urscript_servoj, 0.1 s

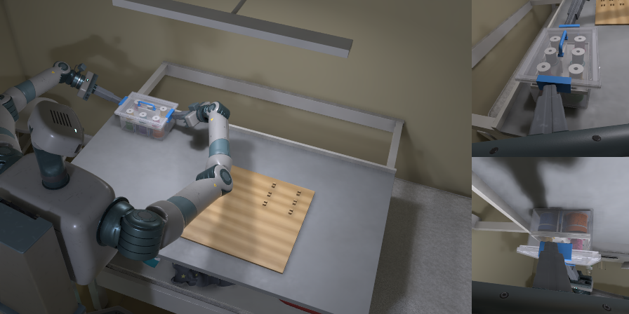R joints 64 3 -47 48 -89 61 -59, 810 138 97, 15 85 -51, -98 17 0, 0. L joints 67 52 -68 54 -44 66 -82, 773 396 96, 37 -78 -51, -90 -43 0, 0. Torso joints 678. Base. Camera -547 -786 1431, 65 31 -69, 46 -89 4
servoj([1.1193, 0.0489, -0.8172, 0.8331, -1.5561, 1.0686, -1.0244]) # right
rq_move(255) # right
servoj([1.1666, 0.9122, -1.1855, 0.9377, -0.7695, 1.1482, -1.4368]) # left
rq_move(255) # left
set_torso([0.678])
set_base([0.000, 0.000, 0.0000])

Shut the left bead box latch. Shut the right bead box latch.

servoj([1.1210, 0.0282, -0.8204, 0.8228, -1.5535, 1.0618, -1.0349]) # right
rq_move(254) # right
servoj([1.1631, 0.9003, -1.1843, 0.9534, -0.7647, 1.1371, -1.4317]) # left
set_base([0.000, 0.000, -0.0004])
